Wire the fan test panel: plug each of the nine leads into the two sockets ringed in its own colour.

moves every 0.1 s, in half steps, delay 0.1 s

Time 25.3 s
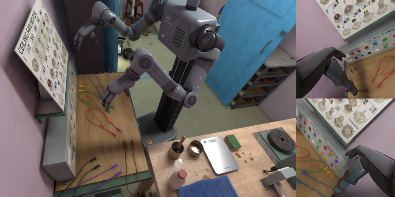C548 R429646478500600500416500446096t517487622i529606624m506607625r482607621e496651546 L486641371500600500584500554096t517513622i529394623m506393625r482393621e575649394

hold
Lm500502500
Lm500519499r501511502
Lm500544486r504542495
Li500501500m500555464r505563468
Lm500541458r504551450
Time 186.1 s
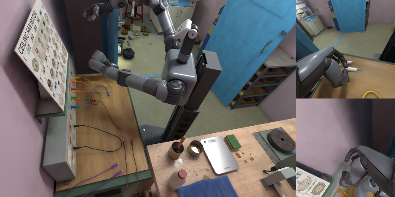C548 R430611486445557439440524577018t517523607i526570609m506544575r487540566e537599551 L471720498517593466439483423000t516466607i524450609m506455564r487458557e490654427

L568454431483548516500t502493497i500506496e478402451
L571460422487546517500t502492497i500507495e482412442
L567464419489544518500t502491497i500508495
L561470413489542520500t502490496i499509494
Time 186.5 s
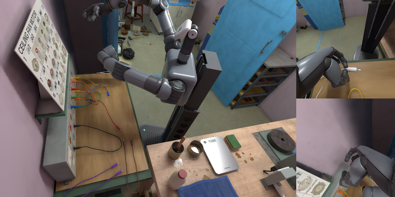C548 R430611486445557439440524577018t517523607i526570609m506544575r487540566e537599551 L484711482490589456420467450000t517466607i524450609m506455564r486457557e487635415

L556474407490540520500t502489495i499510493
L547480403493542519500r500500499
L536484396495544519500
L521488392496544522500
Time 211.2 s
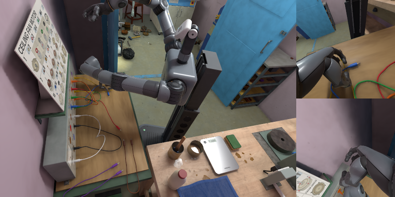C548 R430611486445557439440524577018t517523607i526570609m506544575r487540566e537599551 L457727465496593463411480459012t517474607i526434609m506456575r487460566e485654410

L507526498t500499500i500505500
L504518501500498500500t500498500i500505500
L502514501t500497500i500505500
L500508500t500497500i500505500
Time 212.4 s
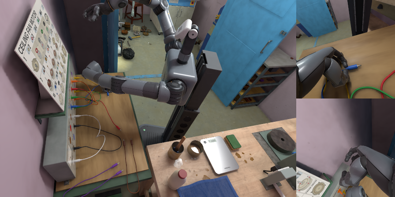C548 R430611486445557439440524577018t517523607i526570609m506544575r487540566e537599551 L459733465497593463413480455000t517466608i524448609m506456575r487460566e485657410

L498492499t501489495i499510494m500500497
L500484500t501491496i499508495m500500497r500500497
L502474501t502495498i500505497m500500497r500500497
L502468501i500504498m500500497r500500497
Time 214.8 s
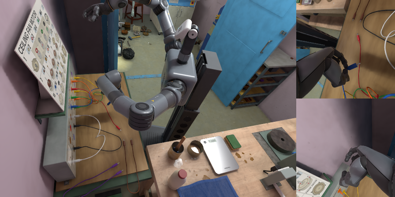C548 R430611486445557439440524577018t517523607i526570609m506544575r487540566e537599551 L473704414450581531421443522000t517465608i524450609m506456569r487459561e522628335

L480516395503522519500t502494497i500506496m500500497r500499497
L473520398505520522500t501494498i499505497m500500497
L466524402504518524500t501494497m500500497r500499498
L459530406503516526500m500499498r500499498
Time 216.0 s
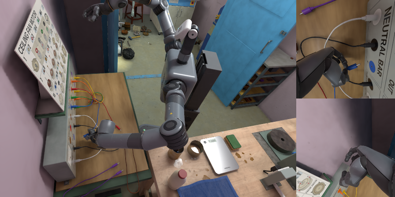C548 R429611486445557439440524577018t517523607i526570609m506544575r487540566e537599551 L449720368429545554466411530000t516464608i524450609m506455563r486457557e545631326

Lt502493497i500506496
L499500502t502494497
hold
L498500501
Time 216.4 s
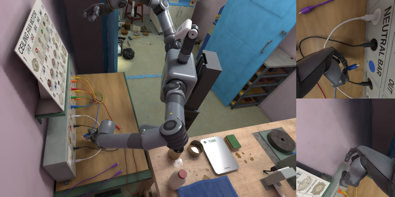C548 R430611486445557439440524577018t517523607i526570609m506544575r487540566e537599551 L449720368428545554466411530000t516464608i524450610m506455563r486457556e545631326

hold
hold
hold
L476508512502502499500
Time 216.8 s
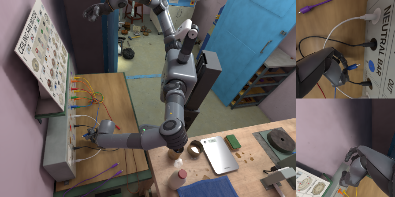C548 R430611486445557439440524577018t517523607i526570609m506544575r487540566e537599551 L449720368428545554466411530000t516464608i524450610m506455563r486457557e545631326

L452516518501506496500e444510510
L452514510501506496500
L465504499501506496500
L483502495t502493497
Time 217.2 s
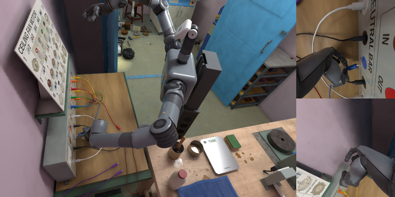C548 R429611486445557439440524577018t517523607i526570609m506544575r487540566e537599551 L440723370432546557465411530000t516464608i524450610m506455563r486457556e535633328

L491498495t502494497
L497498495
L499498496
L503494490
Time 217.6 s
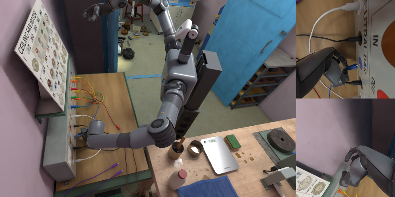C548 R430611486445557439440524577018t517523607i526570609m506544575r487540566e537599551 L438723369433546558465411530000t516464608i524450610m506455563r486457556e534633328

L507490481
L507486475
L505486472t502493497i499507495
L501490480t503491496i499508494
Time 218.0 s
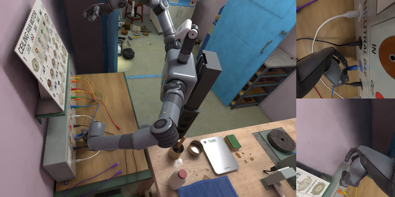C548 R430611486445557439440524577018t517523607i526570609m506544575r487540566e537599551 L441720365433546558465411530000t515464608i524449610m506455563r486457556e538632328

L496496491i499509494
Lt504489495i499510494
Lt504488494i499511493
hold
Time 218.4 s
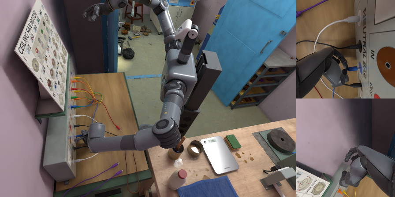C548 R430611486445557439440524577018t517523607i526570609m506544575r487540566e537599551 L441720365433546558465411530000t514464608i524449610m506455563r486457556e538632327

hold
L486498496
L477498494
L472496490
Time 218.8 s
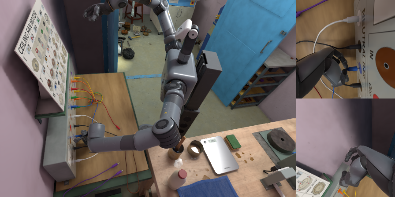C548 R430611486445557439440524577018t517523607i526570609m506544575r487540566e537599551 L440720364433547558465412530000t514464608i524449609m506455563r486457556e537633328

L468496487
L466494487
L466494489
L472500495
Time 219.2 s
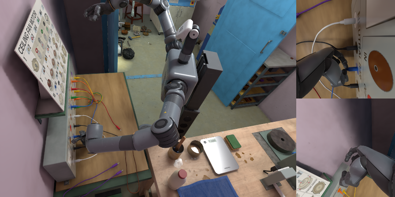C548 R431610486445557439440524576018t517523607i526570609m506544575r487540566e537599551 L438720363433547558464412530000t514464608i524450609m506455563r486457556e536633328

L474500495
L484500500
L493500502
L495500505
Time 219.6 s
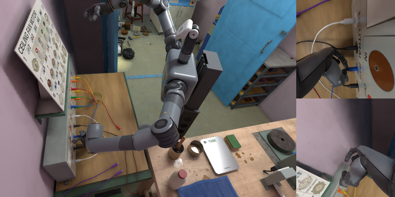C548 R430610486445557439440524577018t517523607i526570609m506544575r487540566e537599551 L438720363432546557465411530000t514464608i524450609m506455563r486457556e537633328

L495500503
hold
hold
R505508497506490493500 L497500503i499510493
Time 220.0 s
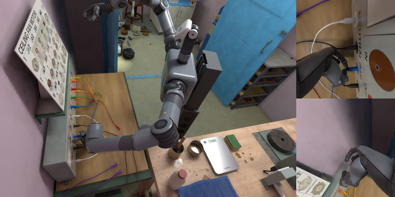C548 R430611486445557439440524577018t517523607i526570609m506544575r487540566e537599551 L438720363433546558465411530000t514464608i524450609m506455563r486457556e537633328

R512520493513480489500 L501500502t504495497i500503496m500500503r500501502
R523548490516478488500 L505500503t503505500i501490499m500500506r500502506
R532574488515480490500 L510498503t503513500i502482500m500501510r500501507
R537586485515482491500 L521496497t502513500i502481501r500501506
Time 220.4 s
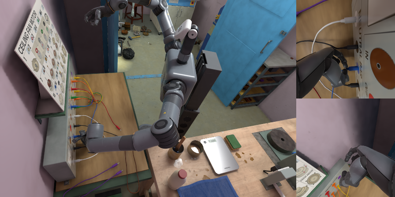C548 R435621484459568439431521570018t517523607i526570609m506544575r487540566e537602554 L439720364433546558465411530004t517469608i525441608m506456570r487459562e538632327

R538588483513484491500e509510515 L531490492498502499500t501510500i501489501m500500505r500501505
R536590483510486492500 L540480488493512496500t500504500
R536588483510486494500 L546468491488524493500t500501500m500500501
R535590485512486495500 L552452493480538489500
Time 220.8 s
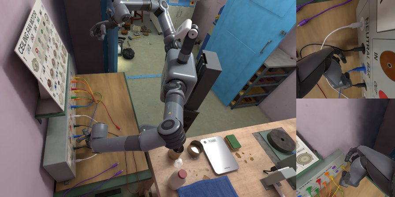C548 R443641480469575441425519563018t517523607i526570609m506544575r487540566e539604557 L448716362439551561466414538018t517478608i526430609m506456574r487460567e545630327

R535590486512488495500 L551434495473546486500
R535590486510488494500e495508503 L544422497471550486500
R535590486510488494500e494506500 L535414499468550487500
R533588484512486495500e486506496 L524406502468550489500
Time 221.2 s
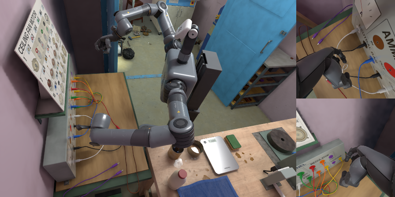C548 R451660477478580445420517557018t517523607i526570609m506544575r487540566e538607558 L459701361467569564476428565018t518478607i526430609m506456575r487460567e552627327

R533590484514484495500e483508495 L516400502468548489500
R533592484516484494500e475508491 L507396506465548491500
R531588485516482494500e473508486 L500394508465548493500
R523566490518480494500 L494392509464548495500
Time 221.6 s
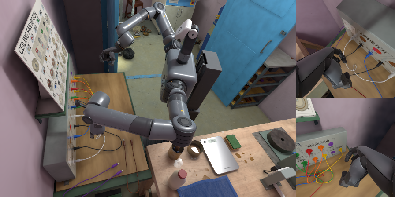C548 R459680474487587452414514549018t517523607i526570609m506544575r487540566e533608556 L462679361493585552499448585018t518478607i526430609m506456575r487460567e549625327

R516542494518482496500 L491392510463548498500
R509520496511490499500 L489394511463546500500
L489400511462546502500
L487408511461546506500
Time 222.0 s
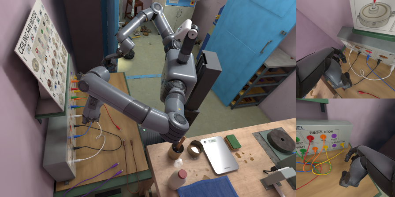C548 R461686473493591458410512542018t517523607i526570609m506544575r487540566e530608554 L460657362507596526530473591018t518478607i526430609m506456575r487460567e541623330

L487420511461544508500
L489434510462542511500
L492448506463540513500
R500500500 L495468503469534515500
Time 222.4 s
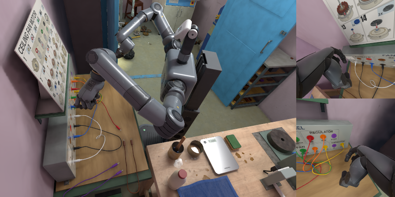C548 R461686473493591458410512542018t517523607i526570609m506544575r487540566e530608554 L458643363503600496559501581018t518478607i526430609m506456575r487460567e538620331

L498484501478526513500
L500494500488514507500
hold
hold
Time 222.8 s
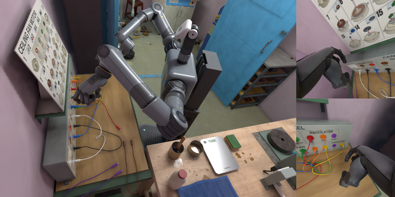C548 R461686473493591458410512542018t517523607i526570609m506544575r487540566e530609554 L458640363496599485568514572018t518478607i526430609m506456575r487460567e541620331

hold
B500500506
B500500516
B500500530
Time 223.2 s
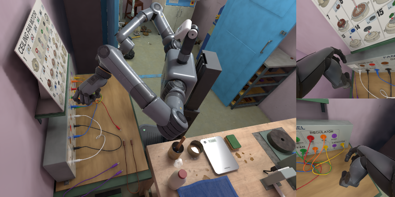C548 R461686471493590458409512541018t517523607i526570609m506544575r487540566e528609553 L459640361496599485567514573018t518478607i526430609m506456575r487460567e543620330

R501500496500498500500 L501502496 B500500542
B500500552
R499498496 L503500497 B500500560
B500500566
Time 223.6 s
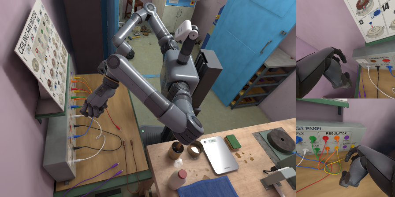C548 R459686452500590457404512526018t517523607i526570609m506544575r487540566e513609544 L473641343499599485555513582018t518478607i526430609m506456575r487460567e561621325

B500500572
R502500501 L502500499 B500500576
B500500579
B500500579
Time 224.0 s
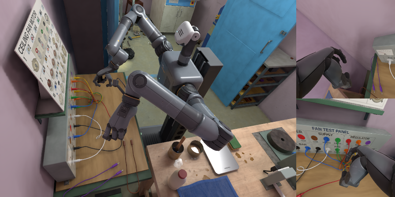C548 R461686425509590458401512504018t517523607i526570609m506544575r487540566e494609526 L500640321502599485536513592018t518478607i526430609m506456575r487460567e589621323

B500500577
B500500573
L499498502 B500500567
B500500561
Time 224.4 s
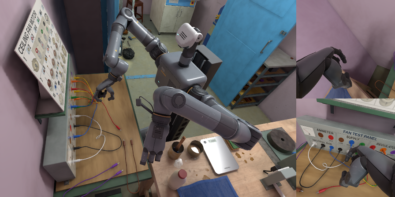C548 R469686398518591462402512482018t517523607i526570609m506544575r487540566e479609504 L530641305505599486514513598018t518478607i526430609m506456575r487460567e617621327

B500500551
L498500501 B500500541
B500500530
R497500503 B500500519
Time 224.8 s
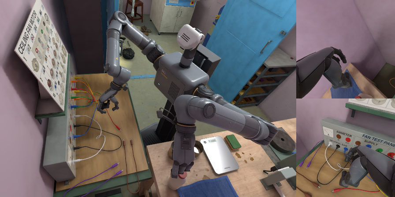C548 R477686383523591464406512470018t517523607i526570609m506544575r487540566e472609490 L549641299507599487501513599018t518478607i526430609m506456575r487460567e632621332

L497498503 B500500508
R497500503
L498500501
hold
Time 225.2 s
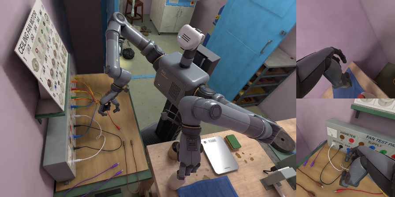C548 R477686382524590465406512468018t517523607i526570609m506544575r487540566e472609489 L551640299507599487500513599018t518478607i526430609m506456575r487460567e633620333

R502500501 L500500500
hold
hold
hold
R507510512501496502500
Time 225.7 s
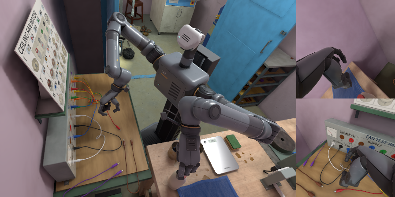C548 R478686382524590465406512468018t517523607i526570609m506544575r487540566e472609489 L551640299507599487500513599018t518478607i526430609m506456575r487460567e633620333

R516522525500494506500
R522548535500494506500
R525574538502494507500
R525588538502496507500
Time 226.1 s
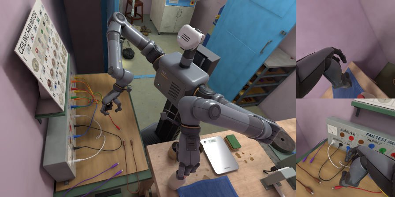C548 R481694388522592466407509465018t517523607i526570609m506544575r487540566e471611490 L551640299507599487500513599018t518478607i526430609m506456575r487460567e633620333

R522590535501496504500e483524477
R519592530501496504500e482530468
R516590525501496504500e479538463
R514576516501496504500
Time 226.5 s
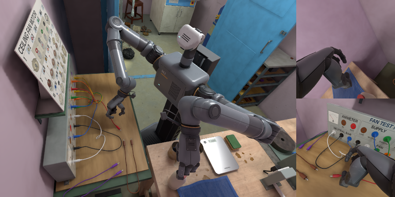C548 R485714395519593468408506462018t517523607i526570609m506544575r487540566e467618484 L551641299507599487500513599018t518478607i526430609m506456575r487460567e633621333

R506556508
R501532504
R499510502499500502500
hold
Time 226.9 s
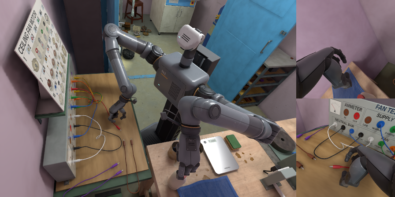C548 R487724397518593468408504460018t517523607i526570609m506544575r487540566e464623481 L550640299507599487500513599018t518478607i526430609m506456575r487460567e633621333

R502498501
R499502498t500502500i500497500
R490520485502498501500t500504500i500495500
R484536473502496501500i500495500
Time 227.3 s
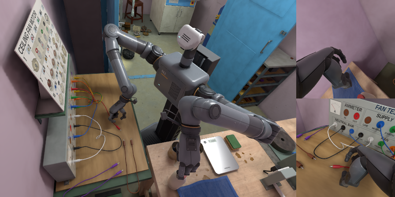C548 R486724396518593468408504460016t518523607i526569609m506544575r487540566e464624479 L551640299507599487500513599018t518478607i526430609m506456575r487460567e633621333

R487540478500496500500t500503500i500495500
R490534489t500502500i500495500
R496524499500498500500t500502500i500495500
R499516502t500503500i500495500
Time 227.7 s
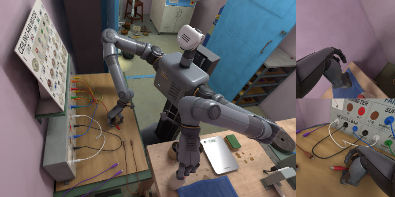C548 R484732393518593469409504458009t518527607i525562609m506544575r487540566e462629474 L550641299507599487500513599018t518478607i526430609m506456575r487460567e633621333

R500508500t500503500i500495500
R500504500t500503500i500495500
R500502500t500503500i500495500
Rt500504500i500495500
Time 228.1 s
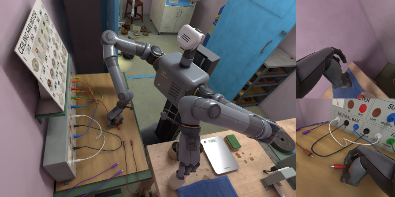C548 R484734393519593469410504457003t518531607i525556609m506544575r487540566e462630474 L551640299507599487500513599018t518478607i526430609m506456575r487460567e633621333

Ri500495500
Rt500504500
Rt499500500i500499500
Rt500505498i500496497m500500499r500500499
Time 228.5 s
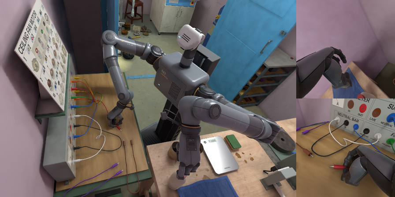C548 R484734393519593469410504457000t518533608i524552610m506544575r487540566e462630474 L551640299507599487500513599018t518478607i526430609m506456575r487460567e633621333

R498500499t500509497i499492495m500500497r500500497
R500496500t501511495i499490493
R500488500t501509496i499492495m500500497r500500497
R500480500t502505498i500495497m500500497r500500497
